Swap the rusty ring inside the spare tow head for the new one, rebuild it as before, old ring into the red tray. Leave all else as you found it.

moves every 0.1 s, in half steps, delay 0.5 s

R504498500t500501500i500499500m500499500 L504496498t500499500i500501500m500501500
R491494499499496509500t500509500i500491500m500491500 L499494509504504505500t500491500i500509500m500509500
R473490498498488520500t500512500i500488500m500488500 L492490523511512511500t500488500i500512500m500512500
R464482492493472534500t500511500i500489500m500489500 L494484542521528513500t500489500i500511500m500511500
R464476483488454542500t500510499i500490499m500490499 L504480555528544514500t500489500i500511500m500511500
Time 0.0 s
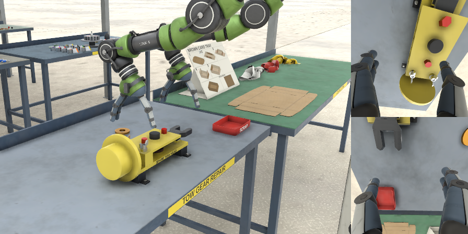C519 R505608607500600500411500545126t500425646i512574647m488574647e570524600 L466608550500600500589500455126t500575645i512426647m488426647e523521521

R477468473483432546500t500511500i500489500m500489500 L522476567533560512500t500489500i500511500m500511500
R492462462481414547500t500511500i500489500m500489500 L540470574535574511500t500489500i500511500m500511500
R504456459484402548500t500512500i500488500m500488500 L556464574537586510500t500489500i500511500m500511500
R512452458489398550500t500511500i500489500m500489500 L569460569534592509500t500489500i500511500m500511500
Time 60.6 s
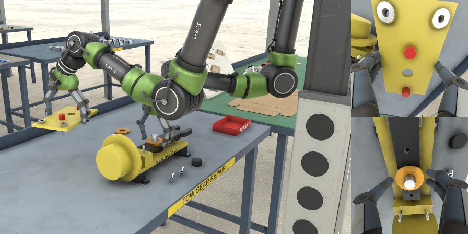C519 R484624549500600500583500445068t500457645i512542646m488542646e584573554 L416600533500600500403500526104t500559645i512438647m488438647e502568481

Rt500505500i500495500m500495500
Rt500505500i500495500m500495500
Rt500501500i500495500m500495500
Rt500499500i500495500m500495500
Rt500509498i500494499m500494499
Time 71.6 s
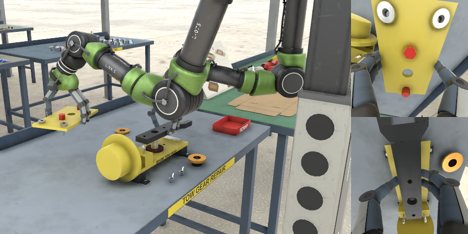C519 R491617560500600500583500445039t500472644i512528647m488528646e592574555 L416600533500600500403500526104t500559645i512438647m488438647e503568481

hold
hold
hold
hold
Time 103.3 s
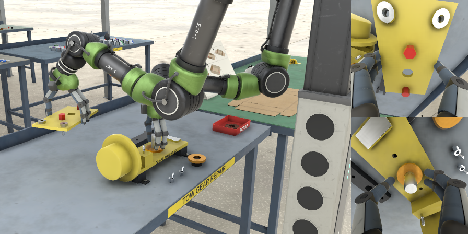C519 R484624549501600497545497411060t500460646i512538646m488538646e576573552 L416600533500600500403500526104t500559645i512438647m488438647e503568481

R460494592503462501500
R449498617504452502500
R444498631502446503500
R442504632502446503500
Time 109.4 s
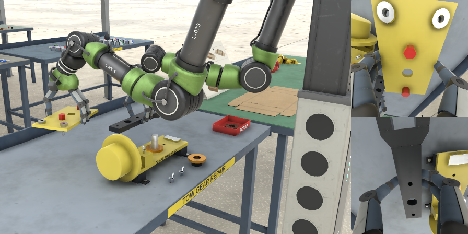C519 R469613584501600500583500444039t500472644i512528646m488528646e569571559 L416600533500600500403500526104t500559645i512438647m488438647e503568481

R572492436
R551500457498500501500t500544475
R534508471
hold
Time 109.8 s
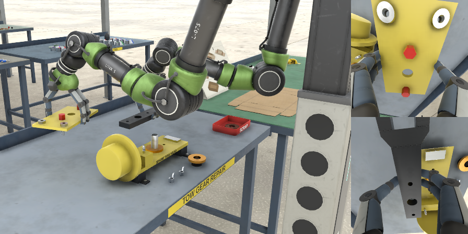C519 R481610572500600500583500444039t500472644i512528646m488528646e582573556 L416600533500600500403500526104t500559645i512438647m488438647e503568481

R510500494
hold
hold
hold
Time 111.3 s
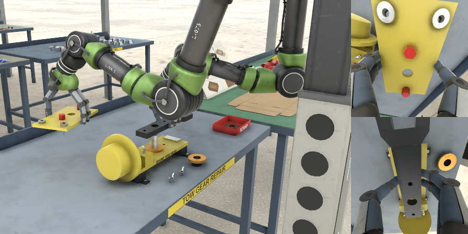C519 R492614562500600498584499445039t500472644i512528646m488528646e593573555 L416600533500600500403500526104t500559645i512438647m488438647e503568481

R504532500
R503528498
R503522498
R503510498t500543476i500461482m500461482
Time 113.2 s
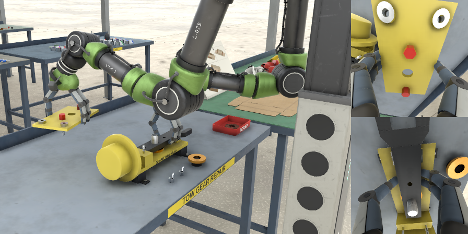C519 R492628562501600497584498445044t500469644i512530646m488530646e593573555 L416600533500600500403499526104t500559645i512438647m488438647e503568481

hold
R502490499
R502472499
R505446497
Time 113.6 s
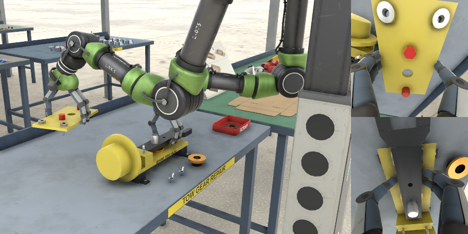C519 R492628562502600497584497445057t500462645i512536646m488536646e593573555 L416600533500600500403500526104t500559645i512438647m488438647e502568481

R509420495
R526414485501500502500
R549426469
R580450450
R605474433503500501500
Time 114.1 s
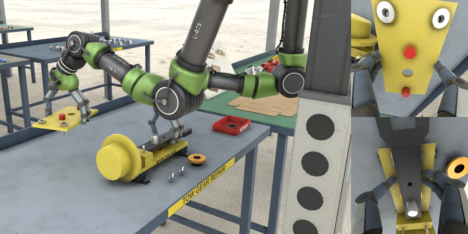C519 R492626562502600497583497445058t500462645i512537646m488537646e593573555 L416600533500600500403500526104t500559645i512438647m488438647e502568481

R614492425
R612508426503500501500
R594532439
R570560457
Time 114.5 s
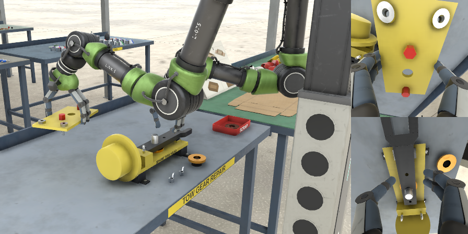C519 R496614559501600498584498445058t500462645i512537646m488537646e597573556 L416600533500600500403500526104t500559645i512438647m488438647e502568481

R543576475500500500500
R523574487
R510556494
R505532497
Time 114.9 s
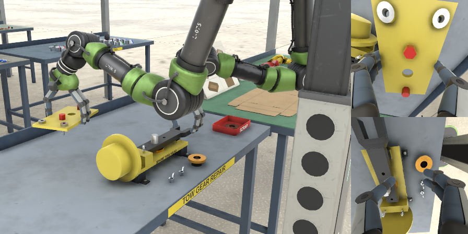C519 R513613547500600499584500445058t500462645i512537646m488537646e611571562 L416600533500600500403500526104t500559645i512438647m488438647e502568481

hold
hold
hold
hold
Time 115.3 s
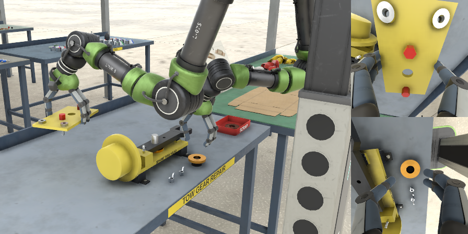C519 R519624543500600500583500445058t500462645i512537646m488537646e615569566 L416600533500600500403500526104t500559645i512438647m488438647e502568481

hold
hold
hold
hold
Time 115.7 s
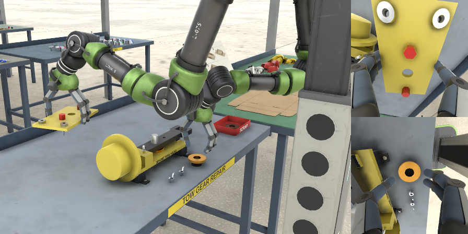C519 R520627543500600500583500445058t500462645i512537646m488537646e615569566 L416600533500600500403500526104t500559645i512438647m488438647e502568481

R502510499t500495500i500506500m500506500
R501522497
R501536497
R500542496501500502500i500502500
R502542496t500499500 Lt500441489m500545497
R503536498
R504524500
hold
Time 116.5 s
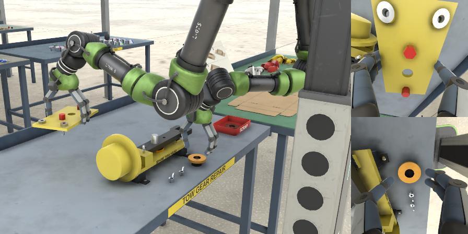C519 R519630543500600500583500445067t500458645i512542646m488542646e614569565 L416600533500600500403500526104t500559645i512438647m488438647e502568481

hold
hold
hold
Rt500505500i500495500m500495500
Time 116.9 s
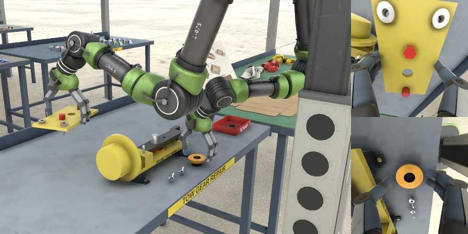C519 R519636543500600500583500445068t500457645i512542646m488542646e614570566 L416600533500600500403500526104t500559645i512438647m488438646e502568481

hold
Rt500505500i500495500m500495500
Rt500505500i500495500m500495500
Rt500505500i500495500m500495500
Rt500501500i500495500m500495500
Rt500499500i500495500m500499500
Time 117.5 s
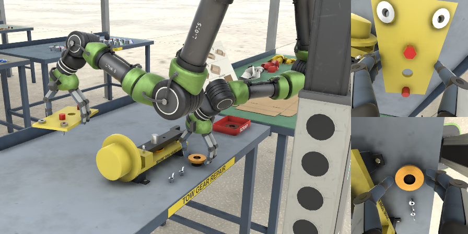C519 R519637543500600500583500445065t500459645i512541646m488541646e614570565 L416600533500600500403500526104t500559645i512438647m488438646e502568481

Rt500509498i500494499m500494499
Rt500530491i500480495m500479495
Rt500545480i500467489m500466489
Rt500547476i500462486m500461486
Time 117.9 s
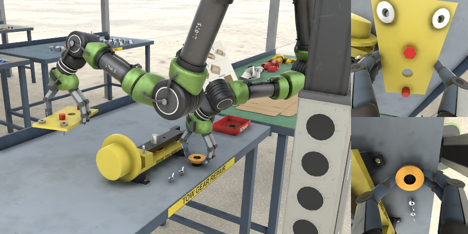C519 R519637543500600500583500445054t500463645i512535647m488535647e614570565 L416600533500600500403500526104t500559645i512438647m488438646e502568481

Rt500546476i500461485m500459485
R502492499t500545477m500459484
R502478499i500460484
R502462499
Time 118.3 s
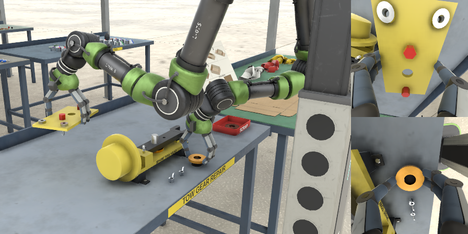C519 R519637543500600500583500445050t500467644i512533646m488534646e614570565 L416600533500600500403500526104t500559645i512438647m488438646e502568481

R503444498
R502422499
R502400499
R487390501
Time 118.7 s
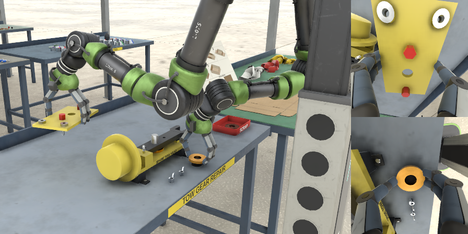C519 R519636543500600500583500445049t500468644i512533646m488535646e614570565 L416600533500600500403500526104t500559645i512438647m488438646e502568481

R465396504
R432418509
R401448515
R377472520
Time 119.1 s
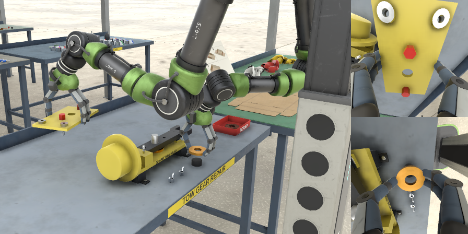C519 R519626543499600500583500445049t500468644i512533646m488535646e614569566 L416600533500600500403500526104t500559645i512438647m488438646e502568481

R365488522
R371496521
R391500519
R423510514
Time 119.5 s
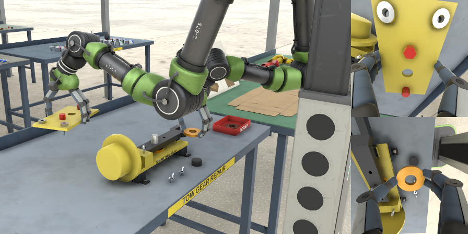C519 R510612544500600500583500445049t500468644i512533646m488535646e606572561 L416600533500600500403499526104t500559645i512438647m488438646e502568481

R457522509
R481526504
R496518500
hold
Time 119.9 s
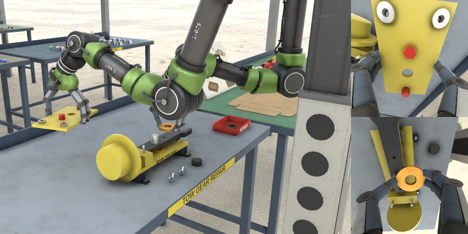C519 R490611547500600500583500445049t500468644i512533646m488535646e587574555 L416600533500600500403500526104t500559645i512438647m488438646e502568481

hold
hold
R504498500
hold
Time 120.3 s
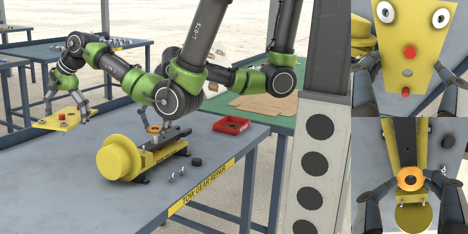C519 R484615549500600500583500445049t500468644i512533646m488535646e583573554 L416600533500600500403500526104t500559645i512438647m488438646e503568481

hold
Rt500544478m500458484
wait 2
R502506503496500498500
R501516506494500494500
R501530506
R502538503
R503540501
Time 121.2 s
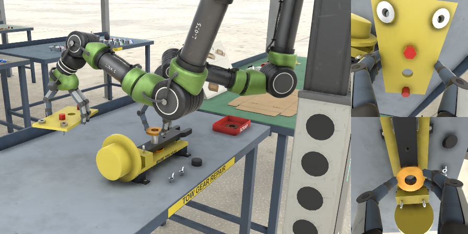C519 R484615548500600500583500445049t500468644i512533646m488535646e583573554 L416600533500600500403500526104t500559645i512438647m488438646e502568481

R504538500
R504526500
hold
hold
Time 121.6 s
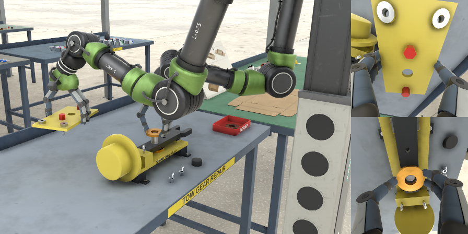C519 R483618549502600498583497445049t500468644i512533646m488535646e582573554 L416600533500600500403500526104t500559645i512438647m488438646e502568481

hold
R504498500
hold
hold
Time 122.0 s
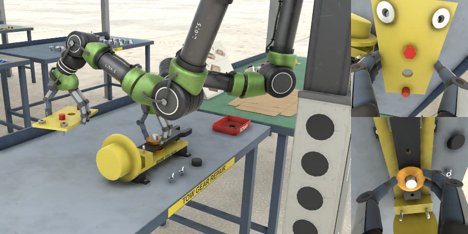C519 R483624549503600498583497445049t500468644i512533646m488535646e582573554 L416600533500600500403500526104t500559645i512438647m488438646e503568481

Rt500524493i500478495m500477495 L523488503500502500500
R504496500t500499500i500499500m500499500 L542488506500506500500
R504484500t500499500i500501500m500501500 L574488513500510500500
R504470500t500498500i500503500m500503500 L599490517500514500500
R506454503t500498500i500504500m500504500 L619488519502516499500
R510446506500502500500t500497500 L629488520501518497500
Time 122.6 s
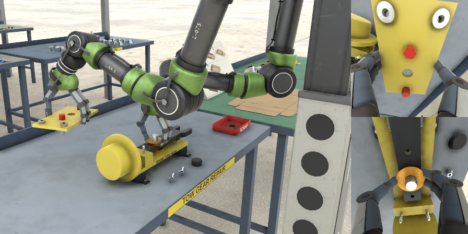C519 R483625549502600498583497445049t500468644i512533646m488535646e583573554 L416600533500600500403500526104t500559645i512438647m488438646e503568481

R522452515500504500500t500496501i500503500m500502500 L632488521501520497500
R536462526500508500500i500502500 L632490521501520497500
R553474541501512502500t500497501 L633490523502520499500
R568482553501514502500 L633490523499518498500
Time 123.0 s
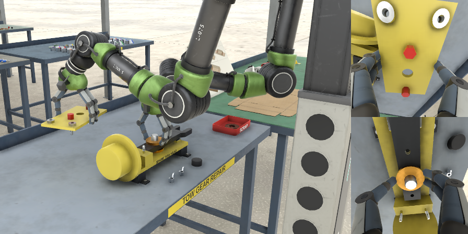C519 R483622549502600498583497445054t500465644i512536647m488537647e582573554 L427600535500600500405499531104t500559645i512438647m488438646e511571477

R583486565503518501500 L633490523499518498500
R593488574503520501500 L629492520499518498500
R598488578503522501500 L619498519501518497500
R599490580504522502500 L603506515501516497500
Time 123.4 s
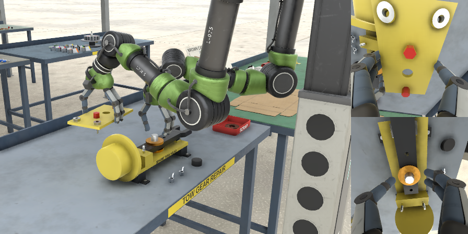C519 R487615552502600497582497443061t500461645i512539647m488539647e586574555 L447600538500600501409500541104t500559645i512438647m488438646e521573471

R592490572504520502500 L575524510
R582492563503516501500 L547542505
R565492548503514501500 L522550501
R546494536 L509548499
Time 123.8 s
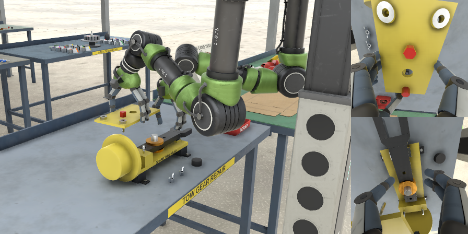C519 R499613562501600498576498435062t500460645i512539647m488539647e599573556 L468600542500600500413500550104t500559645i512438647m488438646e528574464

R528496521502506499500 L502530499
hold
L502498499
hold
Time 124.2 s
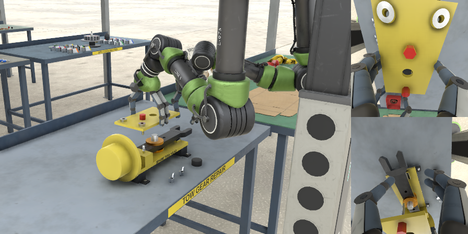C519 R513612574500600499569499428062t500460645i512539647m488539647e611571553 L479605543501600500416501555104t500559645i512438647m488437646e530573459

hold
hold
hold
hold
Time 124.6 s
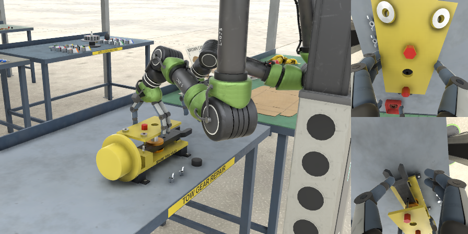C519 R518611577500600500566500425062t500460645i512539647m488539647e613570552 L480612543502600500416501555104t500559645i512438647m488438646e531573457

hold
hold
hold
L501490497
R501498497
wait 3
Rt500504500i500496500m500496500 L502500499501502502500
Rt500505500i500495500m500495500 L502512499
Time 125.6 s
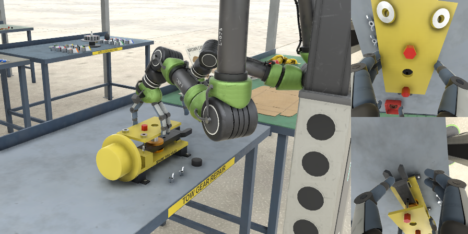C519 R518611577500600500566499425062t500460645i512539647m488539647e613570552 L480612543502600500416501555104t500559645i512438647m488437646e531573457

Ri500495500m500495500 L503522498
Rt500501500i500499500m500499500 L503526498
Rt500512498i500491498m500491498 L502526496
Rt500503500i500497500m500497500 L501528497
Rt500512498i500490499m500490499 L502528499
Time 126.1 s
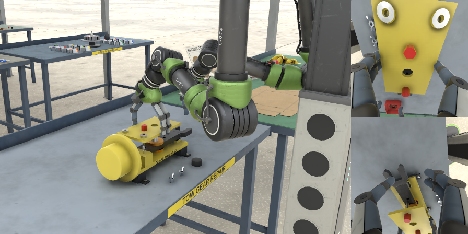C519 R517611577501600500566499425059t500461645i512538647m488538647e613570552 L479613543501600501417501555104t500559645i512438647m488438646e531573457

Rt500497501i500502501m500502501 L502528499
L502518499
hold
Rm500502500
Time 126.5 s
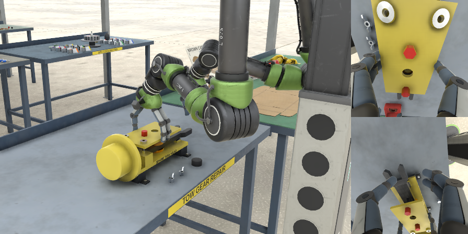C519 R517611577501600500566499425046t500469644i512532646m488532646e613570552 L480618543501600501417500556104t500559645i512438647m488438646e532573456

R502500499
hold
hold
hold
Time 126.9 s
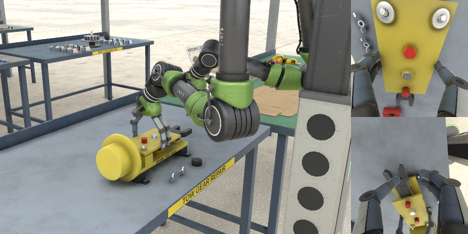C519 R517611577500600500566499425045t500469645i512531647m488531647e613570552 L479623543501600501417500556104t500559645i512437647m488437646e532573456

hold
L502504499t500455496i500537500m500534500
Lt500484502i500513502m500512502
Lt500501500i500499500m500499500
Lt500502500i500498500m500498500
Lt500503500i500497500m500497500
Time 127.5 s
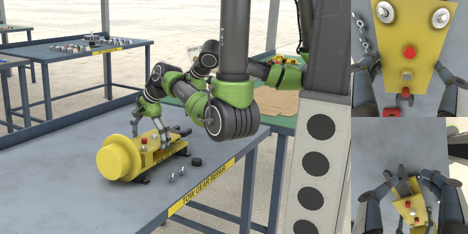C519 R517611577500600500566499425047t500467645i512532647m488532646e613570552 L479623543501600501417500556104t500559645i512437647m488437646e532573456

Lt500503500i500497500m500497500
Lt500511500i500493500m500493500
Lt500509500i500496500m500496500
Lt500506500i500499500m500499500
hold
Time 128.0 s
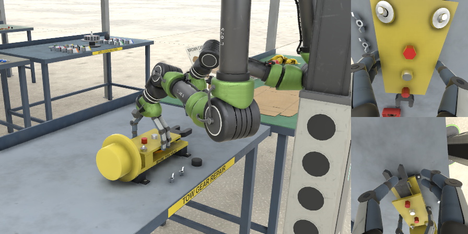C519 R518611577500600500566500425047t500467645i512532647m488532646e613570552 L479624543501600501417500556111t500562645i512434646m488434646e532573456

L501496497
L501482497
L501462497t500499500
L502434499
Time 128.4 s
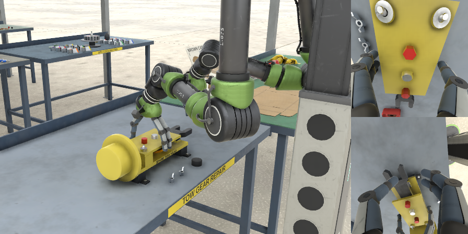C519 R518611577500600500566500425047t500467645i512532647m488532646e613570552 L479624543501600501417500556125t500572645i512429646m488430646e532573456

R502498496 L501412495500498500500
R502494487 L502402480500490500500
R504490470 L500408461500480500500
R505492440501500502500 L496430437500466500500
R506494406 L495454415498456501500
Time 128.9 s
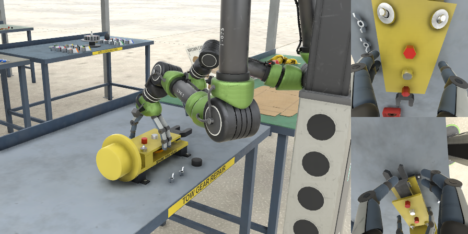C519 R518611577500600500566500425047t500467645i512532647m488532646e613570552 L479621543501600501417500556124t500571645i512430646m488430646e532573456

R507498379 L492470394498446501500
R507504363 L491478380498438501500
R507528367 L490482374498434501500
R507554383 L490484374498434501500
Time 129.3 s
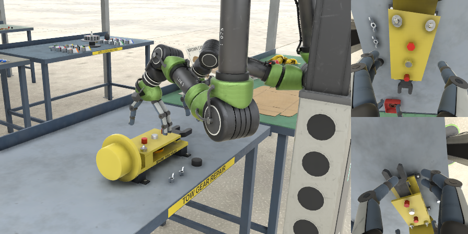C519 R518611575500600500566500425047t500467645i512532647m488532646e614570553 L479606540501600501414500550123t500571645i512430646m488430646e532573455

R506584418 L492484382498438501500
R505600453 L493486396498446501500
R504594479 L495488420498458501500
R503574494 L497492442498470501500
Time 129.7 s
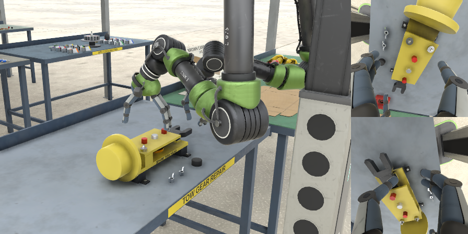C519 R518611557500600501566501425047t500467645i512532647m488532646e613570561 L478601524500600501403500523123t500571645i512430646m488430646e538572447

R502544499 L499494466498482501500
R502522499
hold
hold
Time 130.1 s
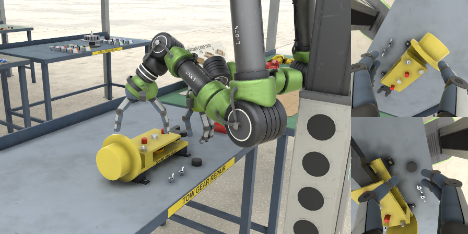C519 R519623544500600501566501425047t500467645i512532647m488532646e610571564 L476599506500600501400500491123t500571645i512430646m488430646e545570442

hold
hold
hold
hold
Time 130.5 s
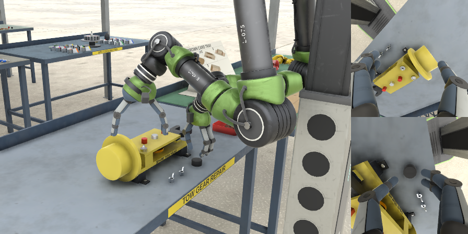C519 R519631543500600500566500425047t500467645i512532647m488532646e610571564 L476598500499600501402499480123t500571645i512430646m488430646e547569441

hold
hold
R500500500
R498500501 L500502500
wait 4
R501510502 Lt500491500i500509500m500510500
R501522502 Lt500487500i500513500m500513500
